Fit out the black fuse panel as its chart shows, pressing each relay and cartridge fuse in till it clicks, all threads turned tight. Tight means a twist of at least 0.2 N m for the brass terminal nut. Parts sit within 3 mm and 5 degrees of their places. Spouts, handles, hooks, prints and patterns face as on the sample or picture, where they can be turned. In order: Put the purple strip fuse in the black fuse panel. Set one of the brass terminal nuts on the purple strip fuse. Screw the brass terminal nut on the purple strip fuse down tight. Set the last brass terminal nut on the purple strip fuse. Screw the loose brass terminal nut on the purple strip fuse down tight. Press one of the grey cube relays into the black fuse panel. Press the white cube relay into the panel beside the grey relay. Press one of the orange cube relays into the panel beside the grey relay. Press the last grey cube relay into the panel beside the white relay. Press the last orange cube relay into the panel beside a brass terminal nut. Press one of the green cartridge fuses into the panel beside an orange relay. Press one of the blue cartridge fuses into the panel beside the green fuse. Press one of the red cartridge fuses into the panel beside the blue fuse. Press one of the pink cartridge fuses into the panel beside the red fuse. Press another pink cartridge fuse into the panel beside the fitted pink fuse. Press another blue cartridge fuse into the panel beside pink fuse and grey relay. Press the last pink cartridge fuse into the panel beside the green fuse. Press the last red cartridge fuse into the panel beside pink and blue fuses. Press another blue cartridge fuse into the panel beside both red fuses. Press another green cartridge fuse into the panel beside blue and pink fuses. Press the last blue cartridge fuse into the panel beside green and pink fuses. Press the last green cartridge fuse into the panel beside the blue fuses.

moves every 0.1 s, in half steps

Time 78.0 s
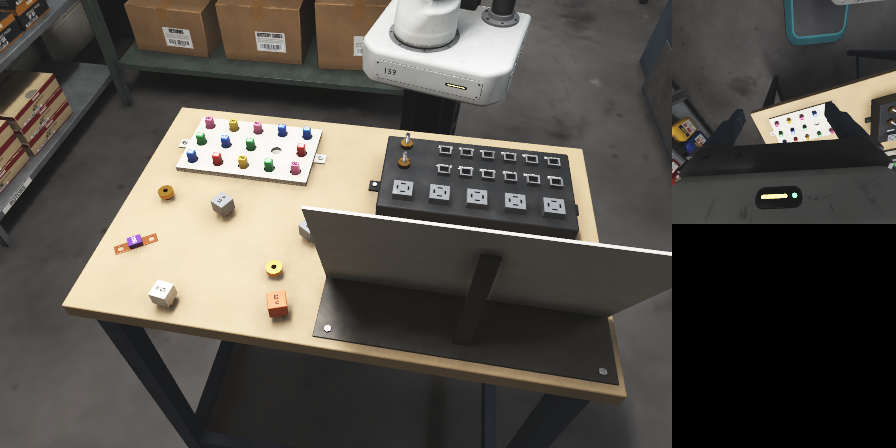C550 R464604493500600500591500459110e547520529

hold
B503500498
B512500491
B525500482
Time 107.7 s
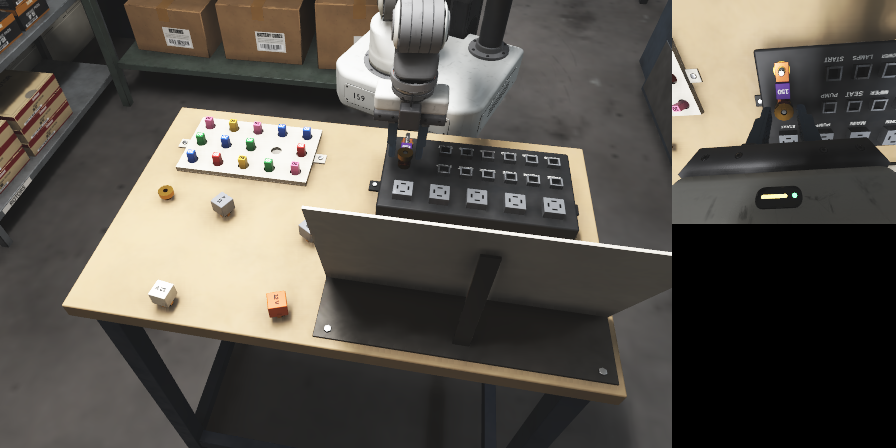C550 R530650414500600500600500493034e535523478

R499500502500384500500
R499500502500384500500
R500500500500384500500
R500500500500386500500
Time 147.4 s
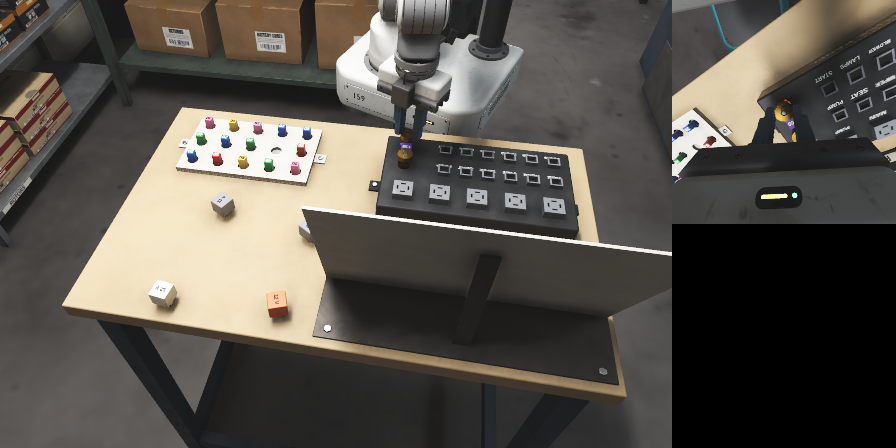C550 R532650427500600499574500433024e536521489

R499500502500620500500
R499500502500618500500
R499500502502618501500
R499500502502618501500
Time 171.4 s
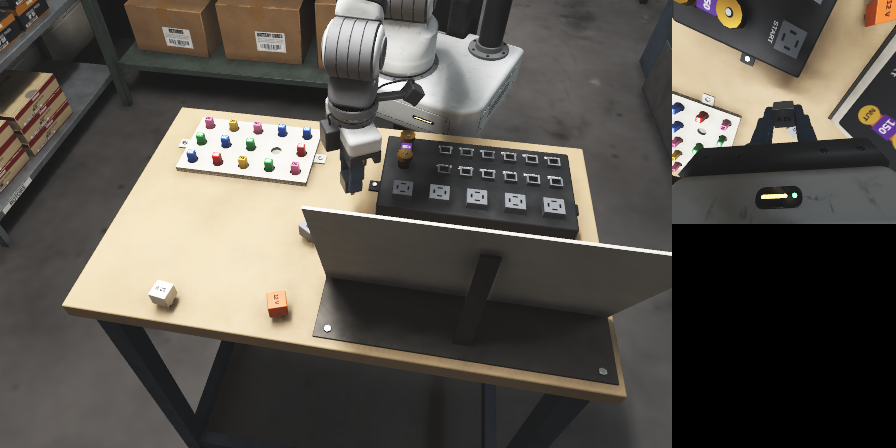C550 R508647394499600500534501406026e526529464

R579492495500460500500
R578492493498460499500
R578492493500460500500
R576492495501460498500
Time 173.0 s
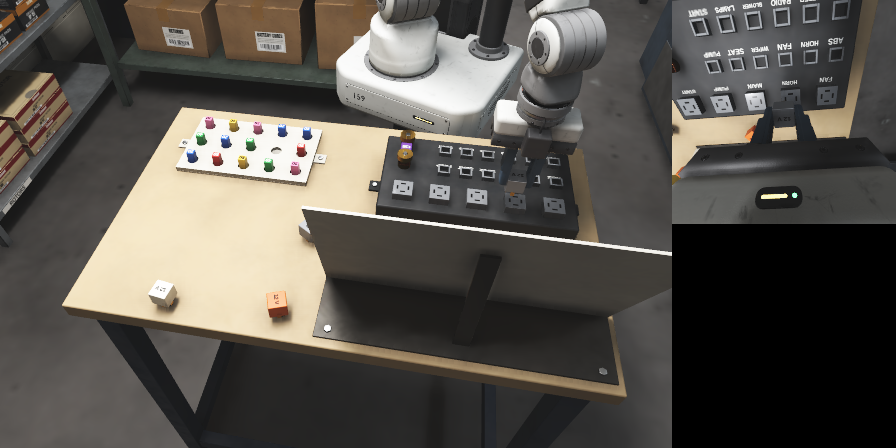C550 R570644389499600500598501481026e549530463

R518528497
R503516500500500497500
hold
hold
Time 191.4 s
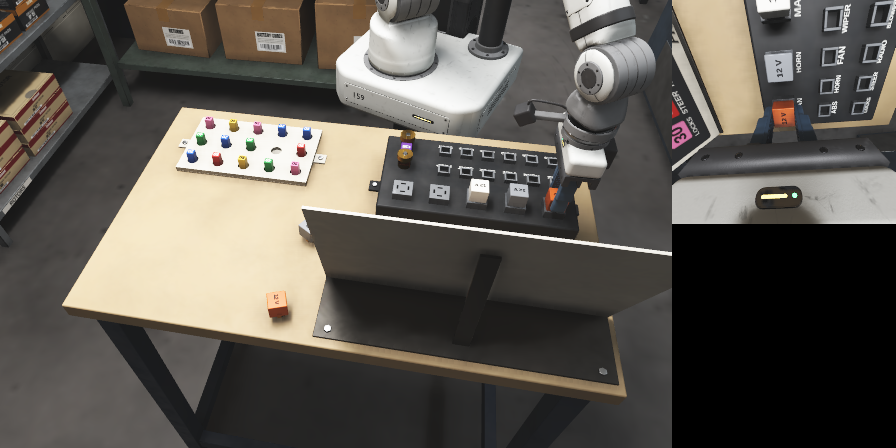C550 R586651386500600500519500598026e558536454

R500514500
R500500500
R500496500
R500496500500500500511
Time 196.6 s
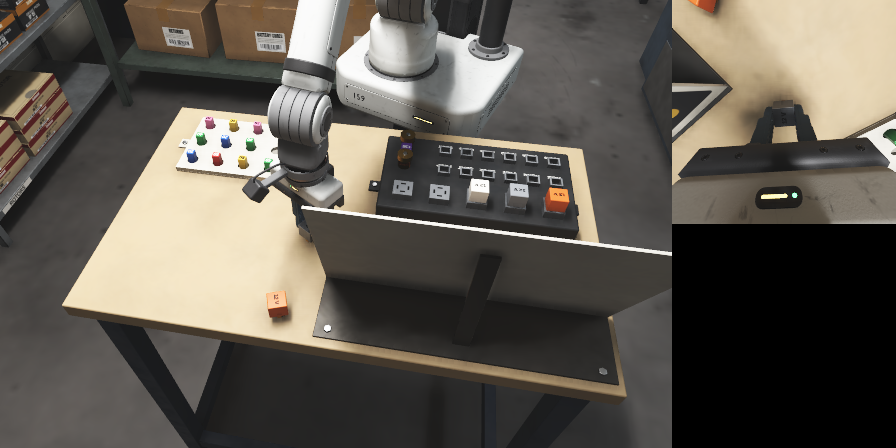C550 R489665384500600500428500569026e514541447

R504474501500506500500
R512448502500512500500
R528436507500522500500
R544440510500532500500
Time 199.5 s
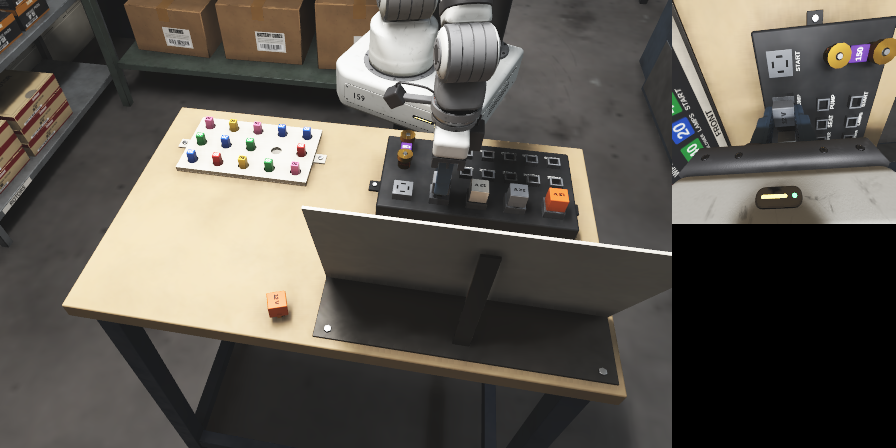C550 R542649394501600500519500598026e539528465

R500530500
R500536500
R500536500
hold
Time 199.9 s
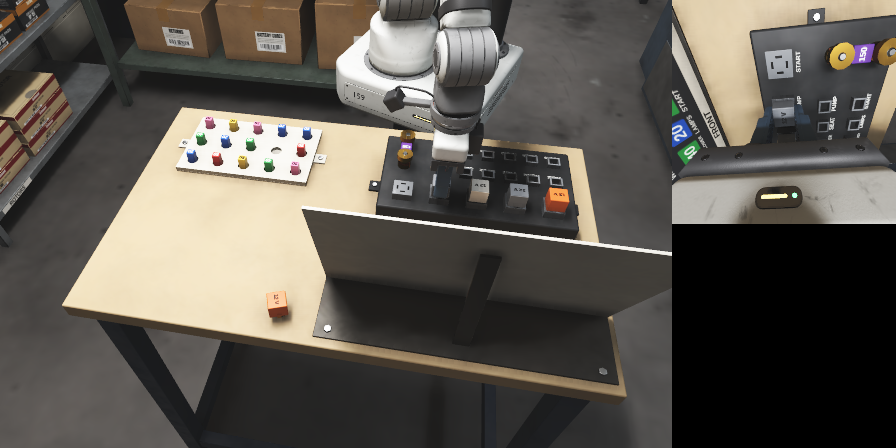C550 R542651394500600499519501598026e539529463

hold
hold
R500512500
R500500500
R500496500
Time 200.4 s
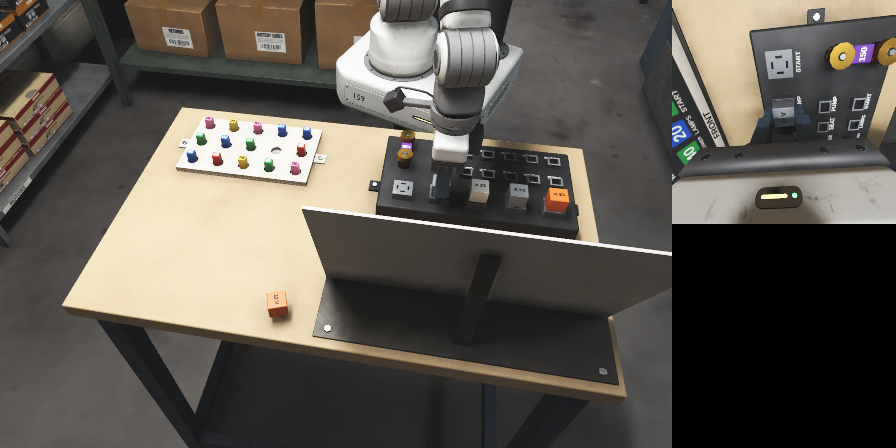C550 R542651394500600500519500598026e539529464

R500496500500500500511
hold
hold
hold
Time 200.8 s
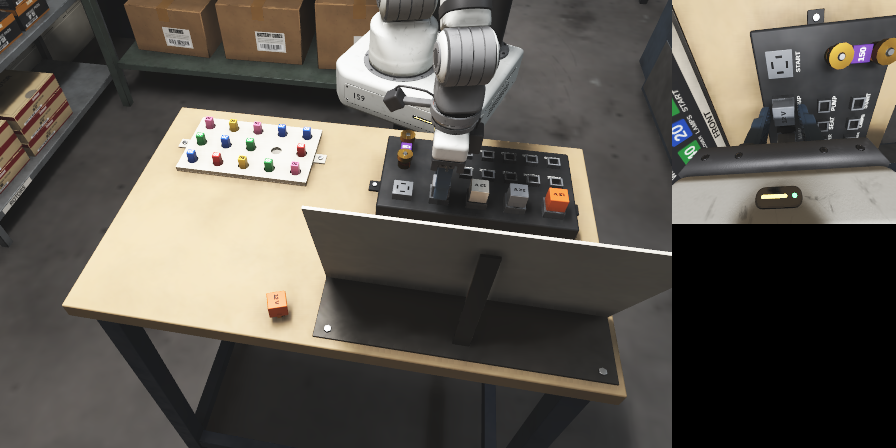C550 R542651394500600500519500598037e539529464

R500494500
R497472500
R487450497500500500504
R458448489
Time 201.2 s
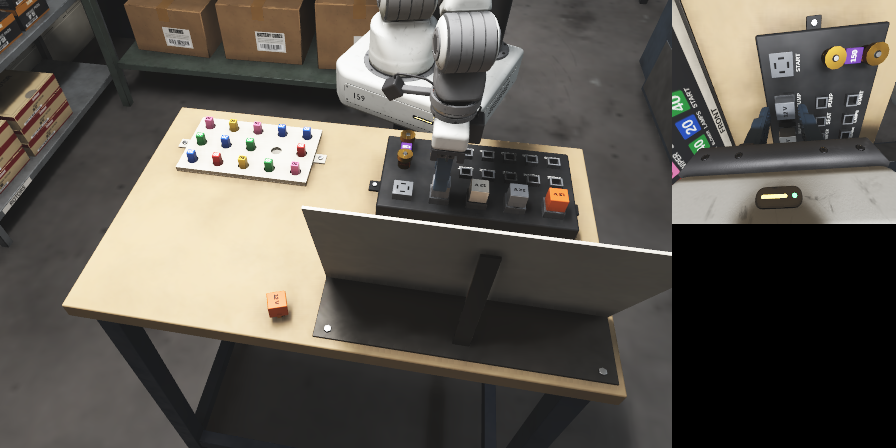C550 R541644394500600500519500598041e538527467

R427464479
R400488471
R390506468
R386518467
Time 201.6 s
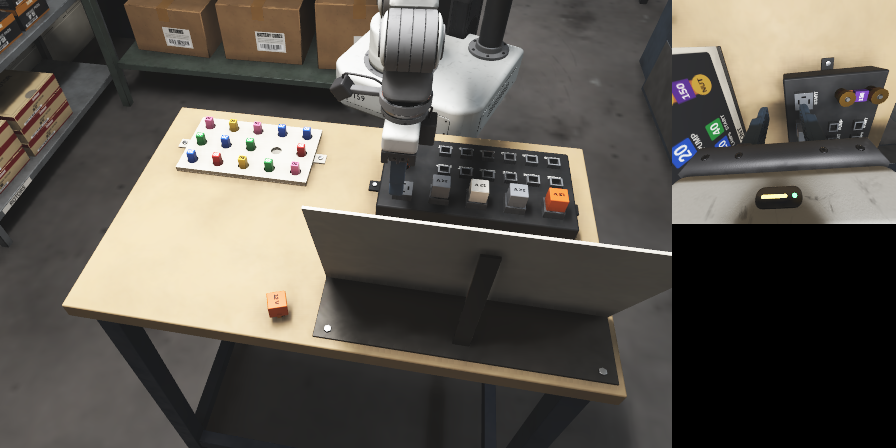C550 R521642388501600500519500598041e532528465

R386520467
R386520467
R386518467499498502500
R387518465500492500500
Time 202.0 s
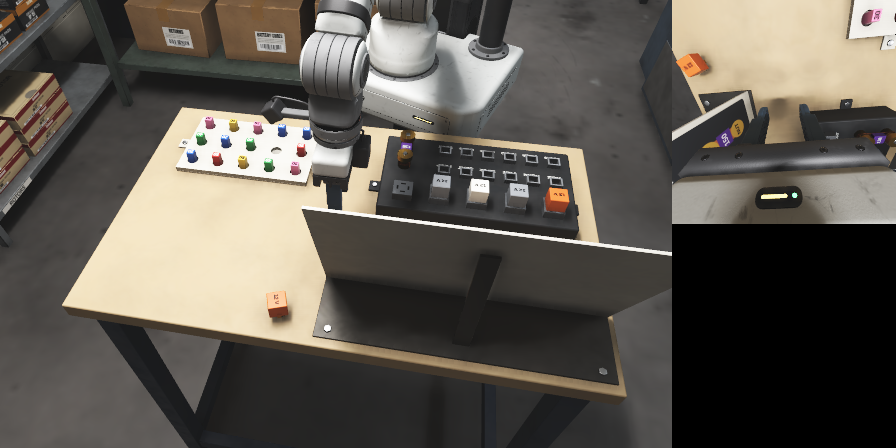C550 R498646382501600500518500598041e522533456

R388518463500486497500
R397520453501478496500
R408522436499472494500
R437522413499470494500
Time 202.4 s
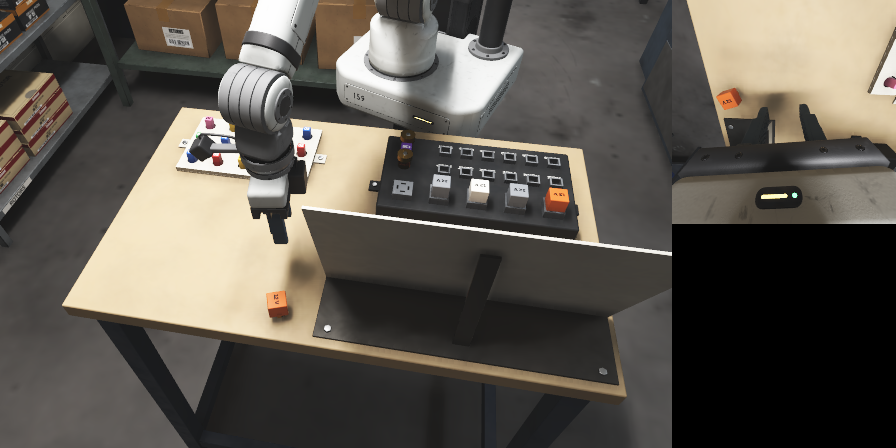C550 R478650371505600501502499600041e511543446

R465522397498470493500
R492522396499472494500
R507522405499476494500
R511526432498486496500
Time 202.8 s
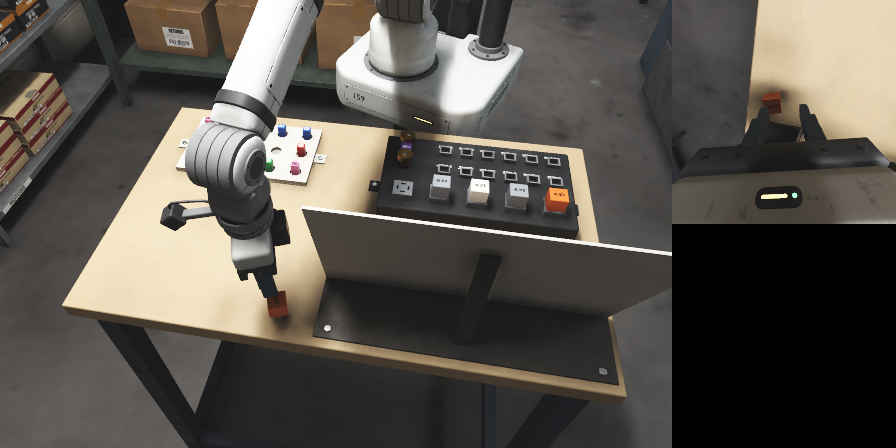C550 R476655351509600502484499599041e505559431

R510526459498494499500
R504518485
hold
R500500500
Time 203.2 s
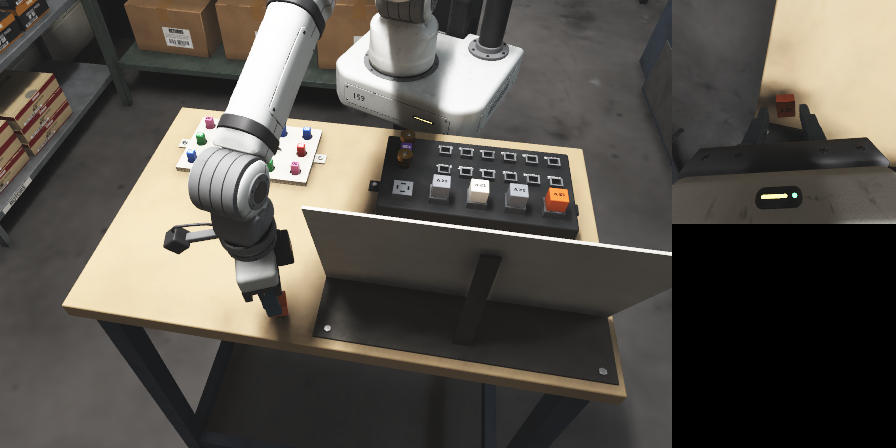C550 R477658348509600502483500599041e505564427

hold
hold
R503510503
R505520507500502500497
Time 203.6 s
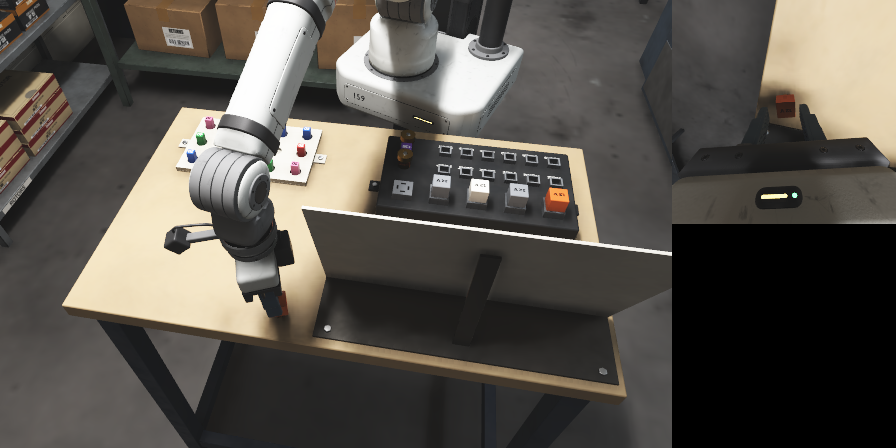C550 R477659348509600501483500599041e505564427

R505530507
R503530503
R500524500
R500512500
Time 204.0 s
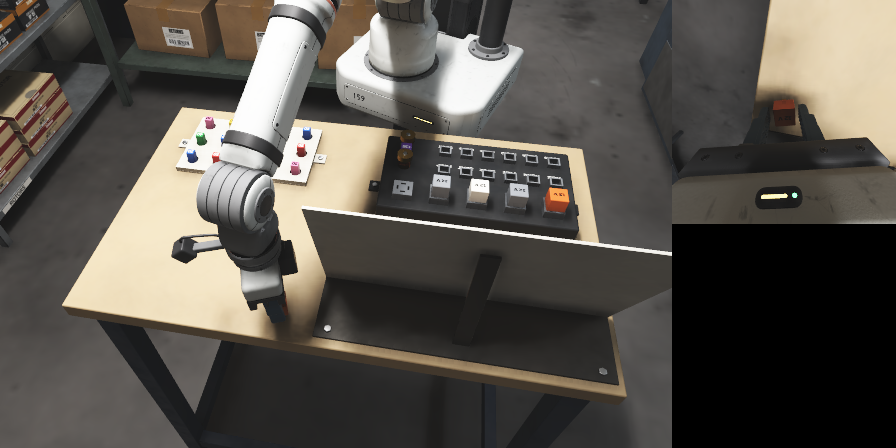C550 R477665349509600502484500599038e505566426

hold
hold
R500500500500500500461
hold
hold
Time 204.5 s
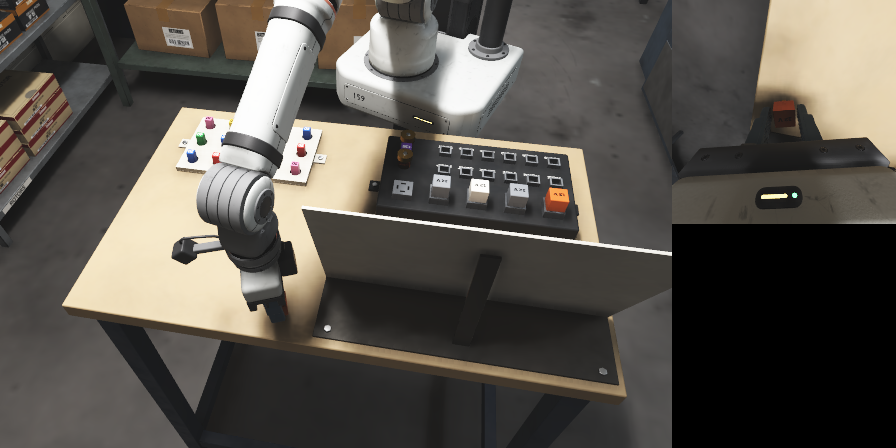C550 R477665349509600502484500599030e505566426

hold
hold
hold
R499488507500502500500
R497468516500506500500
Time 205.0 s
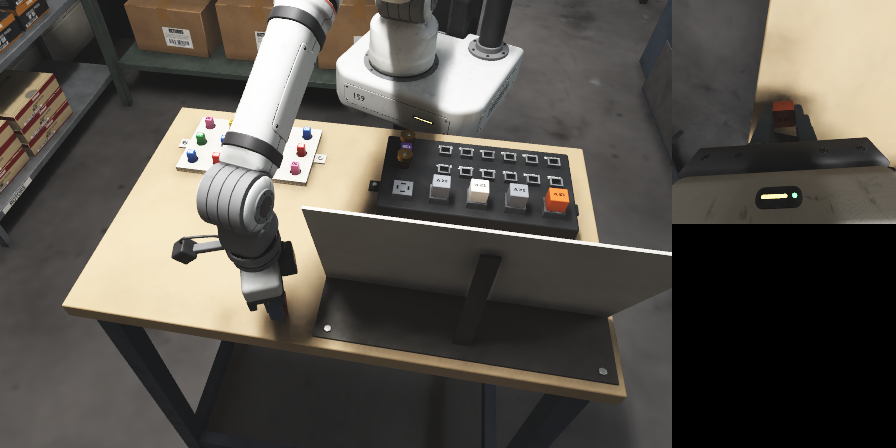C550 R477664349509600502484500599026e505566426

R495456532499514502500
R492462545500526503500
R491478552502536501500
R491486552502540501500
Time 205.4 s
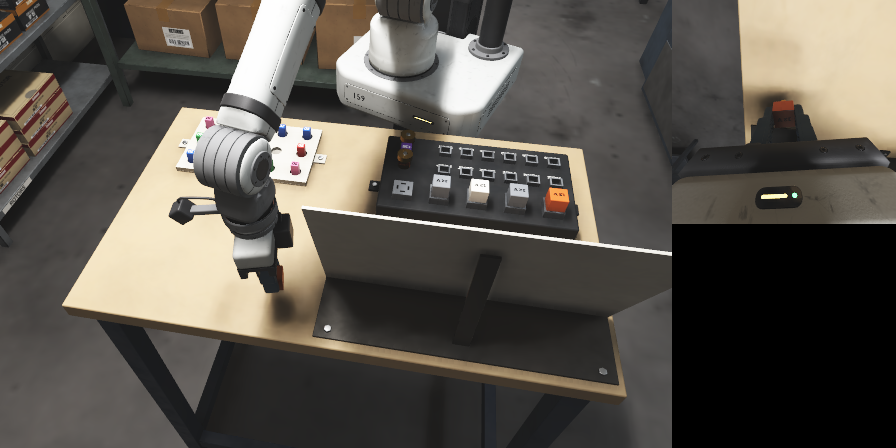C550 R476657357508600500500500600026e505557433

R494490552502540501500
R500488554500538503500
R506488553500538503500
R513488551500538503500
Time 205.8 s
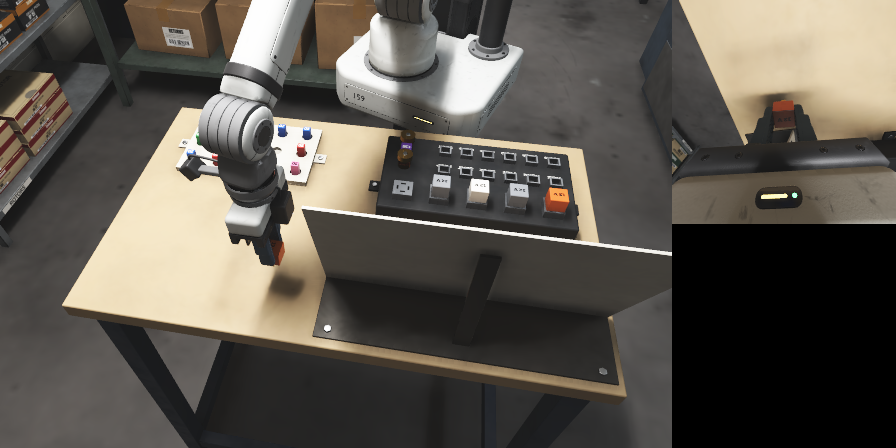C550 R476655367507600498527500596026e507548441

R521488548502540501500
R527488543502540501500
R534488538502538501500
R539488534500538500500
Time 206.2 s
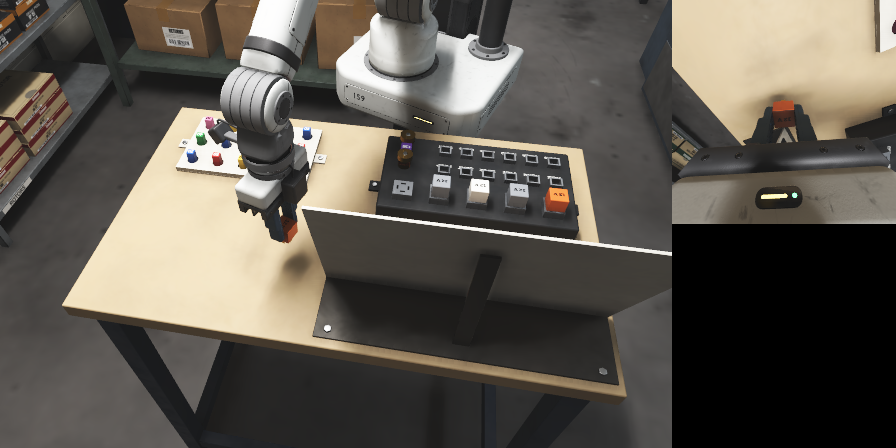C550 R481653376505600497553500585026e511541448

R543488530500538500500
R545490526500540500500
R548490523500540500500
R549490522499540502500
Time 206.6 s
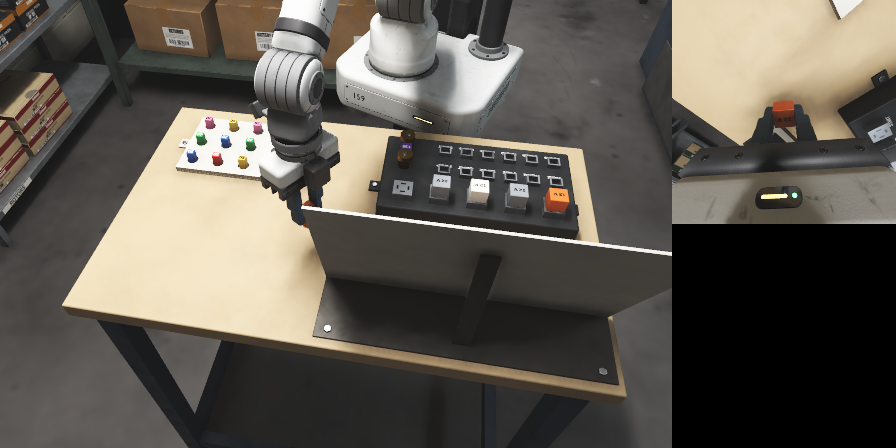C550 R490651381503600496574500567026e516536454

R549490522499538502500
R548490521500538500500
R548490521498538499500
R548490521498540499500
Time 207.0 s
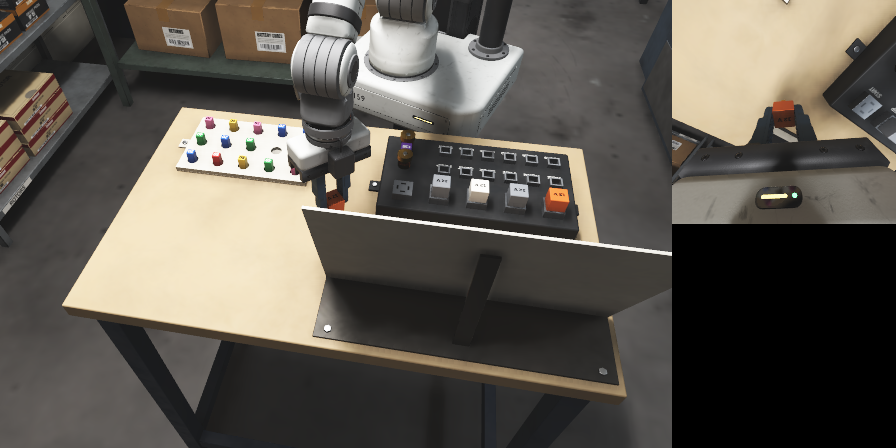C550 R499649385502600494589501545026e522532459

R549490522498540499500
R548490521498538499500
R548490521498538499500
R548490521498540499500
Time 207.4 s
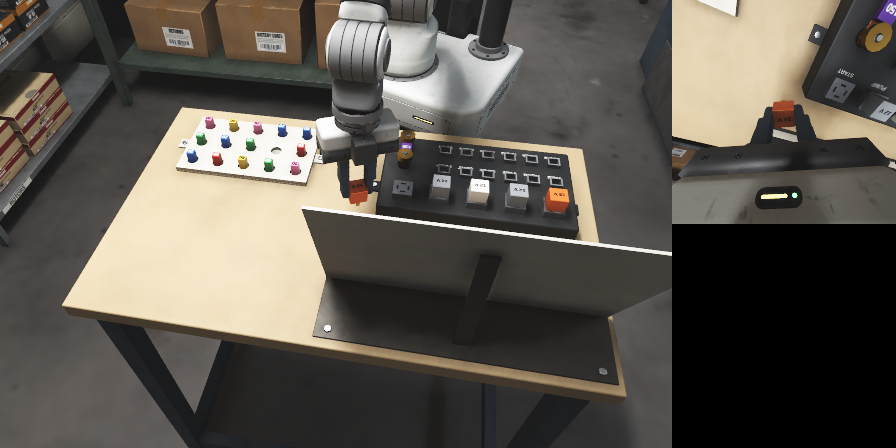C550 R509647390500600493598501520026e527529464

R549490522498540499500
R548490521498538499500
R551492523498536499500
R557492525498534499500
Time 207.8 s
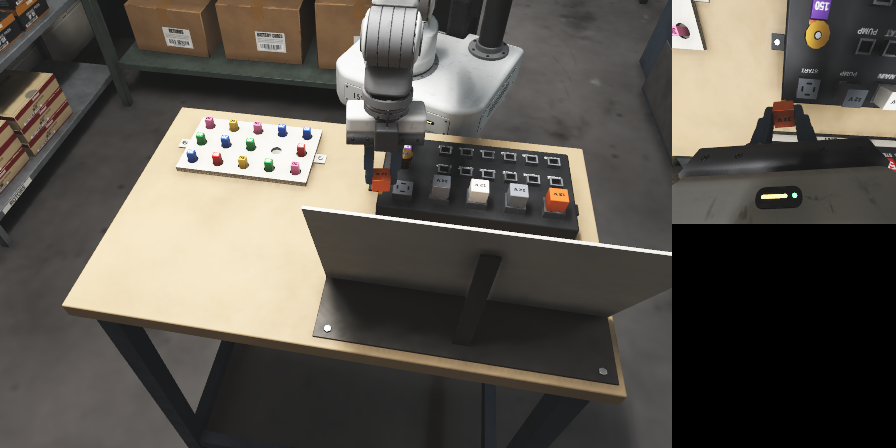C550 R519645394499600492600501493026e531526470

R552500524498524499500
R540510517498512499500
R522516510
hold
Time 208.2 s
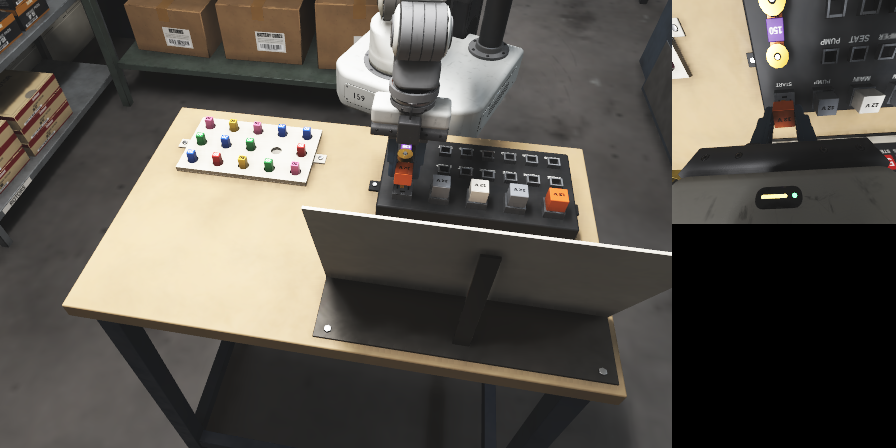C550 R527646398498600491598500482026e534525472

R502502501
hold
hold
R498502499500502500500
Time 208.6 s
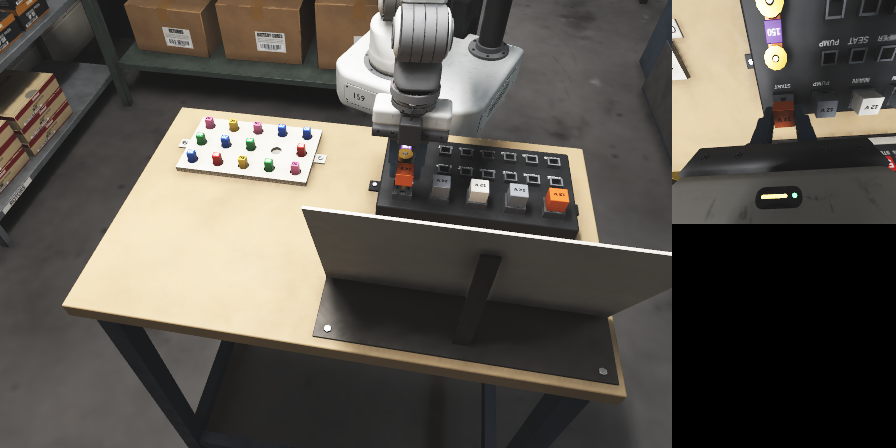C550 R528647398498600491598500482026e534525472

R498504499
R498508499500502500500
R500512500
R500520500
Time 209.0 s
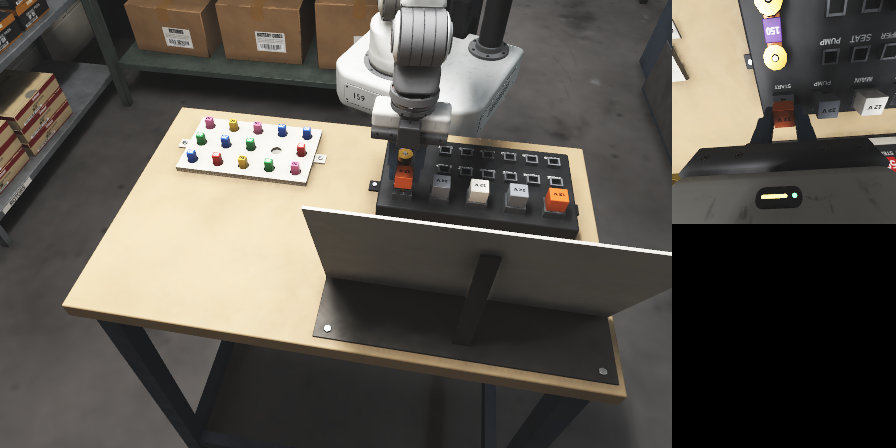C550 R527648397498600491598500481026e534526471

R500526500
R500530500
R500536500
R500536500
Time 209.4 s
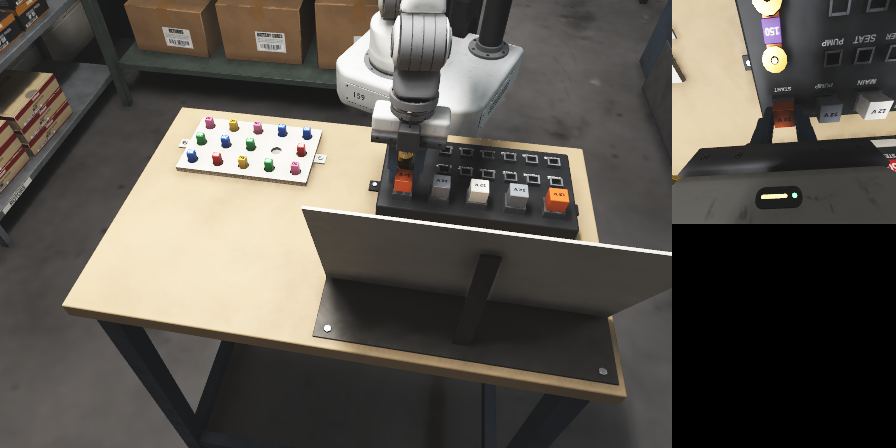C550 R527651398498599490598500481026e534526469

hold
R500528500
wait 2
R500512500
R500500500
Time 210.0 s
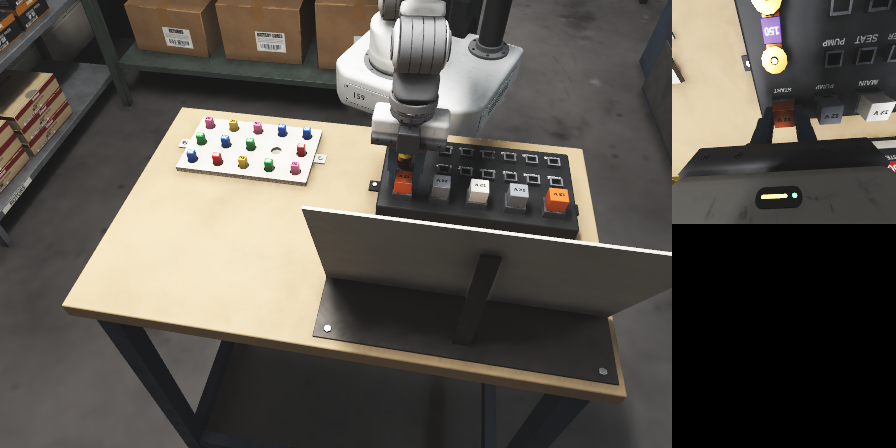C550 R527651398498600490598500481026e534526469

R500496500
R500496500502500501511
hold
hold
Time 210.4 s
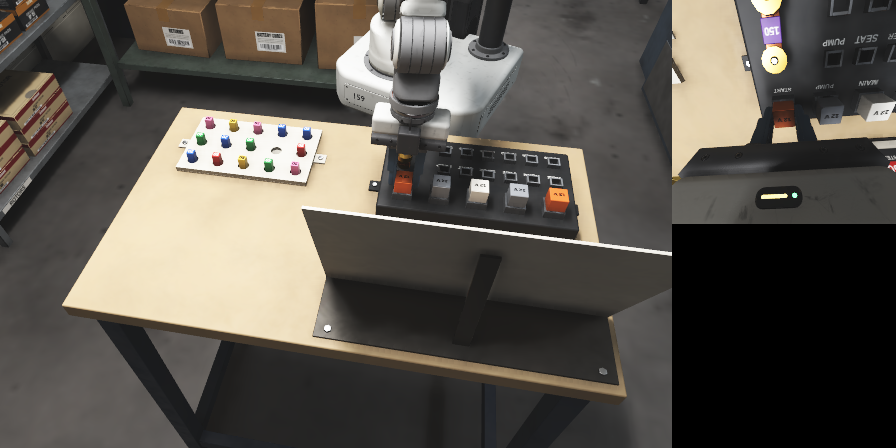C550 R527651397498600491598500481030e534526470

hold
R499494502
R497474503
R491452505
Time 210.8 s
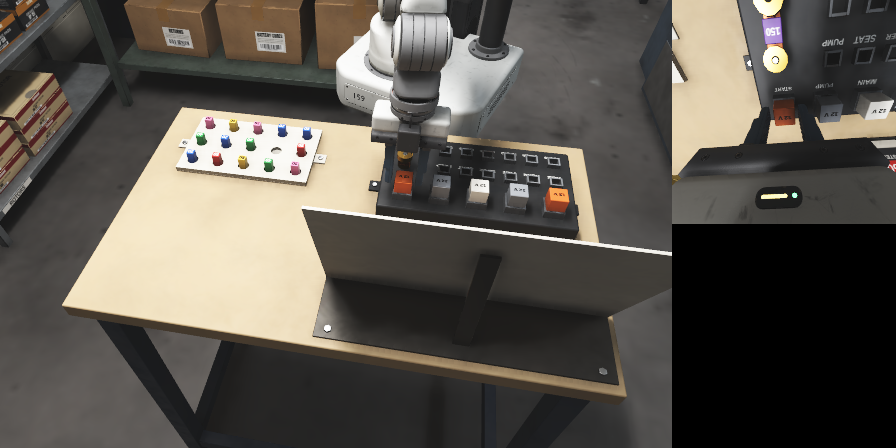C550 R527649398498600491598501481037e534526471

R466452516501500498500
R438470529503500500489
R412496539504500498500
R402516544506500499500
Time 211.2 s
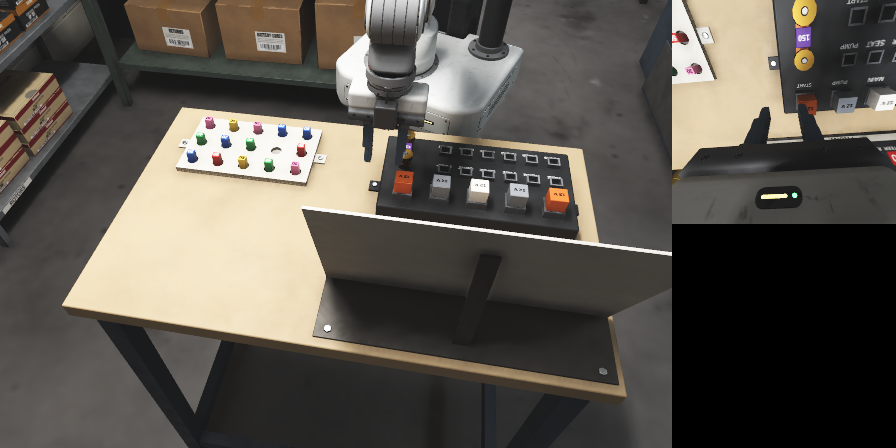C550 R516642403499600492598500481034e531524478

R398528546506500499500
R397530545504498501500
R398530546504498501500
R398530546506500499500
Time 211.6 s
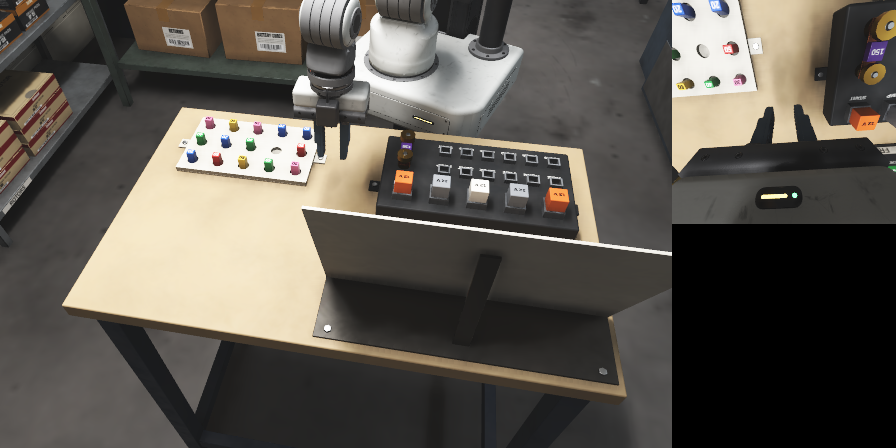C550 R496648412499600495598500481026e524525477

R397530545506500499500
R397530545504500501500
R406530543504498501500
R420530535
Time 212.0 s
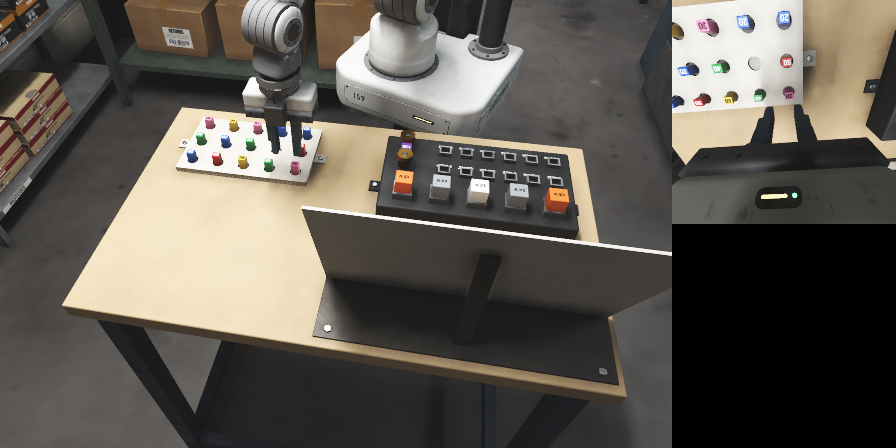C550 R476654421500600498598499482026e515527474

R443532523503500503500
R466532514
R487520507502500501500
hold
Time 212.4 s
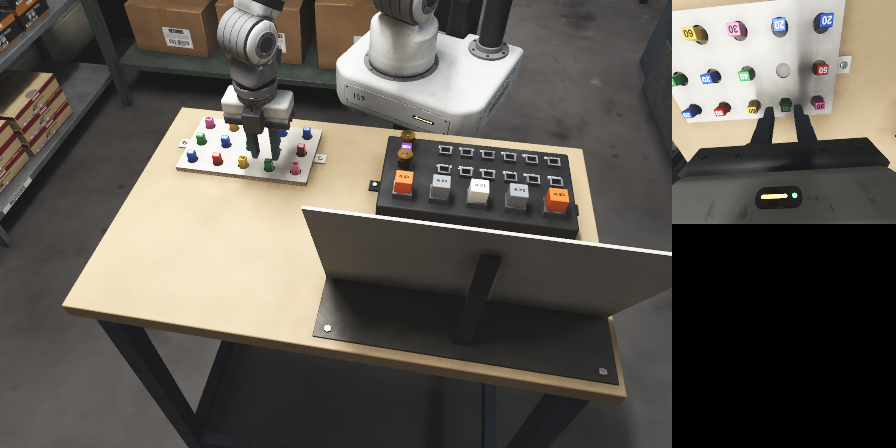C550 R468659424500600500598500482026e508530471

hold
hold
hold
R503510500
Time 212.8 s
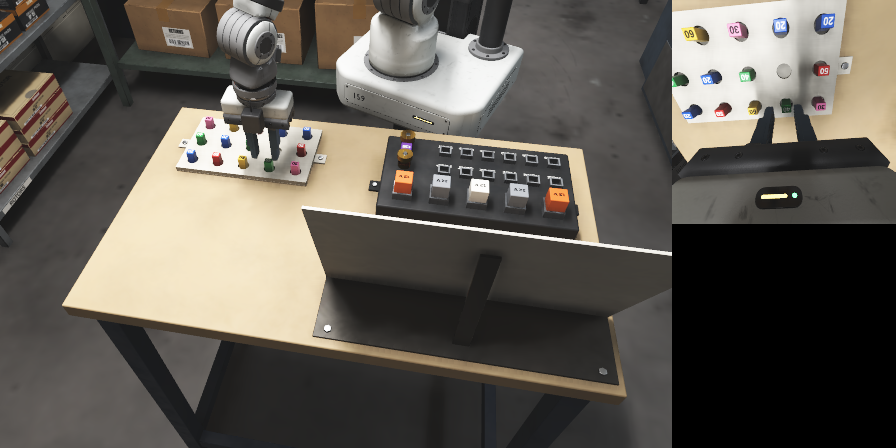C550 R468659425500600500598500482026e508530471

R506518499500500500497
R506524499
R503524500
R501516498
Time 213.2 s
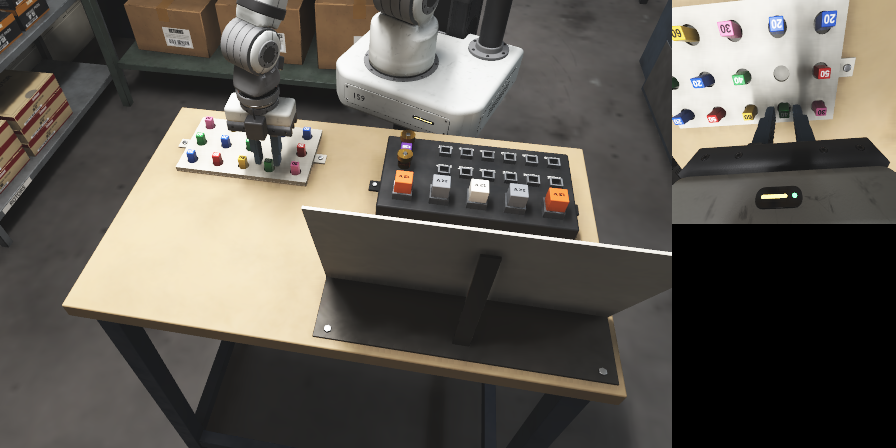C550 R469663425500600500598500482023e507531469

R501508498
R500502500
hold
R500500500500500500476
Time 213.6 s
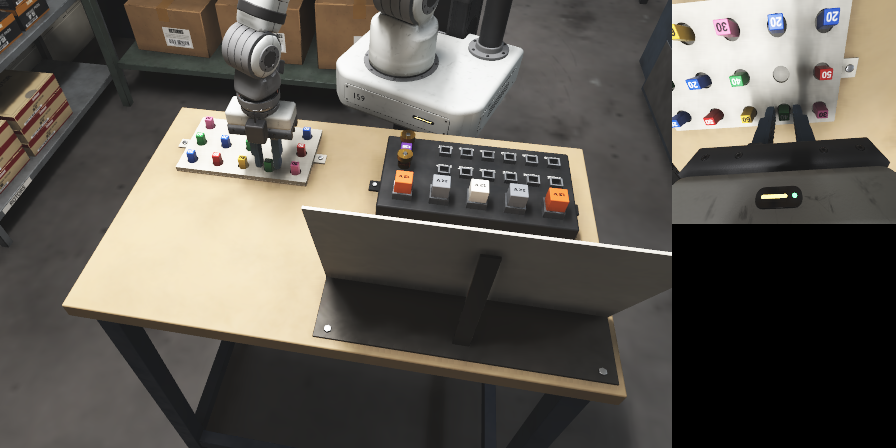C550 R469665424500600500598500482023e506532468

R500500500
hold
hold
hold
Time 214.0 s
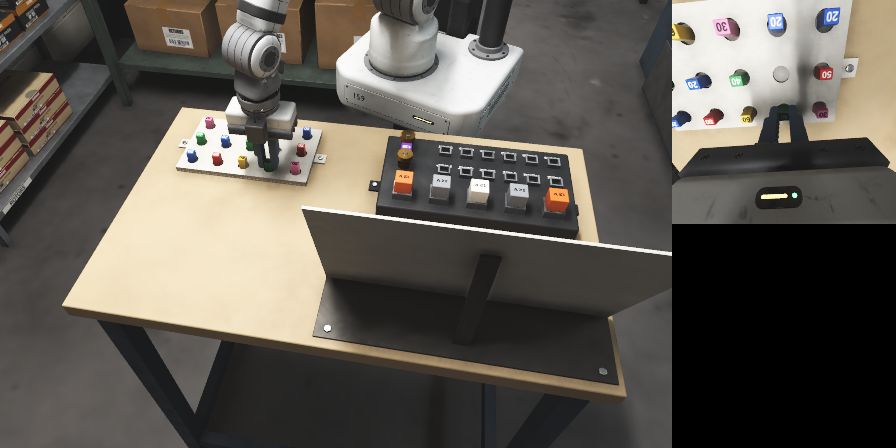C550 R469665424500600500598500482012e506532468

hold
R500494500
R503470500
R510440498
R533420494
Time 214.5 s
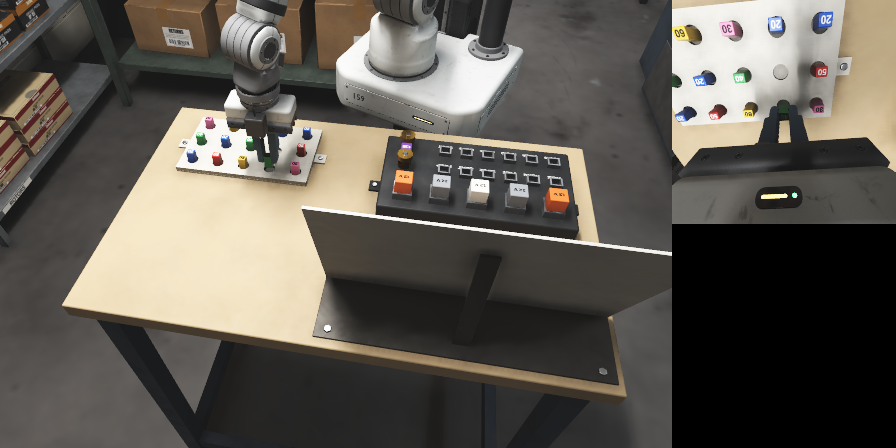C550 R469659424500600500598500482012e509530471

R560418489
R589438485
R606462480
R616482478
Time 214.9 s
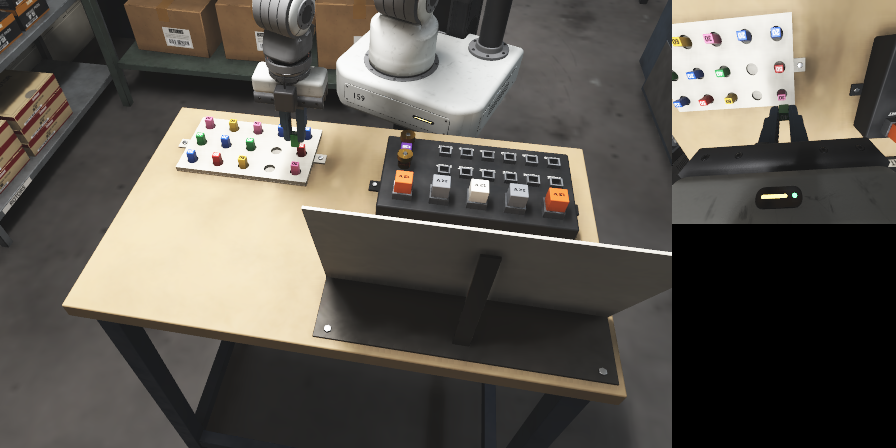C550 R485646421499600500598501482012e522524480

R620490476
R621494477
R620494476
R619494478
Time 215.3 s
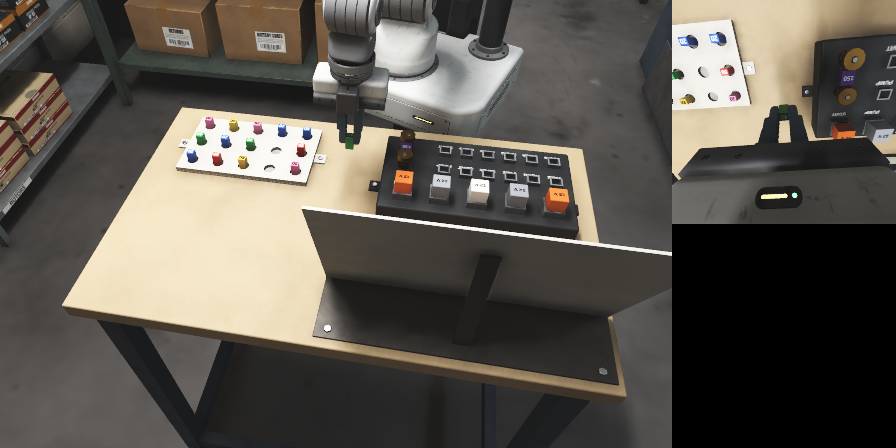C550 R509644416499600500598501482012e530523483

R620492476
R620492476
R620492476
R620494476
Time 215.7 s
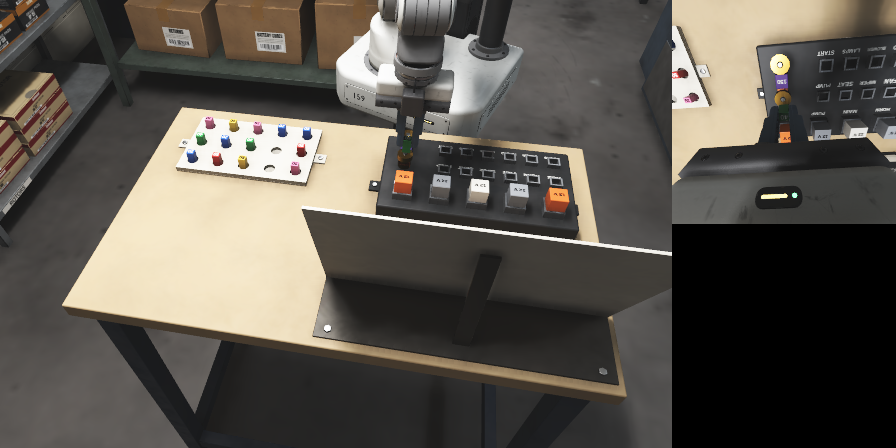C550 R533643412499600500598501482012e536522483

R620492476
R621492474
R620492476
R620494476
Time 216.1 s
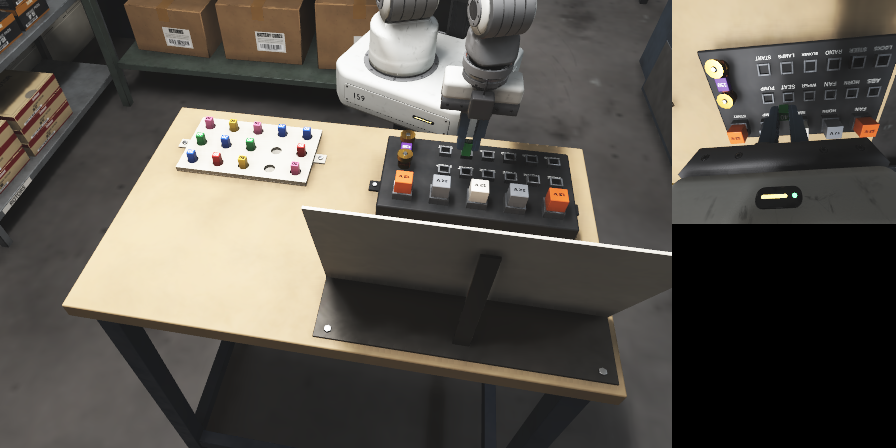C550 R557641407499600500598501482012e542523479

R619494473498500499500
R621496474
R618502475
R602522479
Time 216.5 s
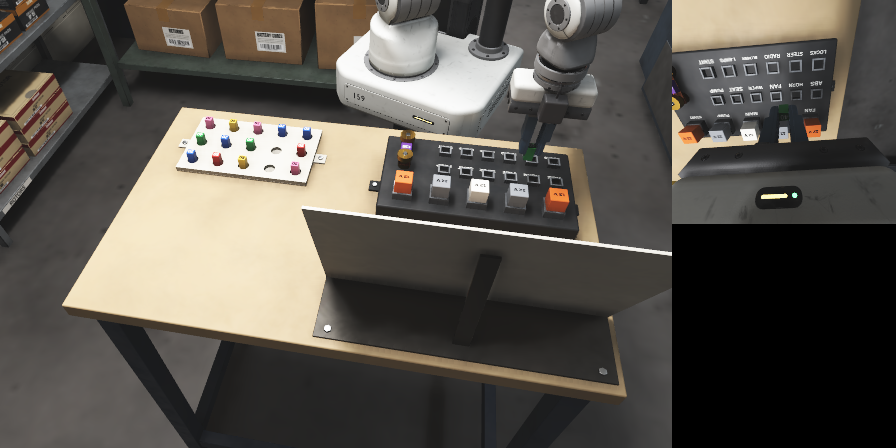C550 R580640403499600500598501482012e551526472

R581542483
R548552488
R522546495
R504528498
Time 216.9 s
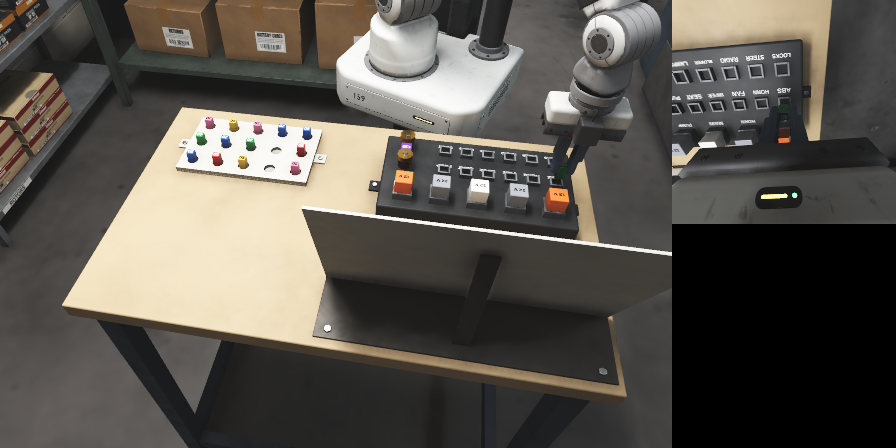C550 R592649400499600500598501482012e558531465

hold
hold
hold
R500502503500502500500
R502504504
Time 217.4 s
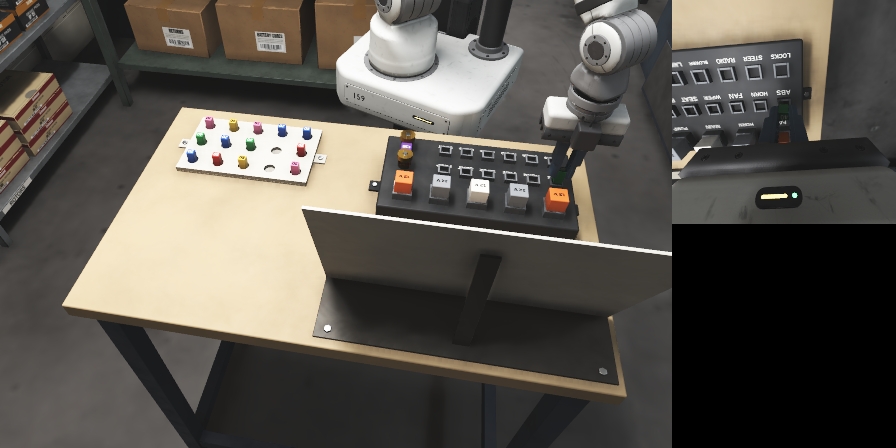C550 R592650400500600500598500481012e558531464

R502508504500502500500
R502510501
R500516500
R500524500
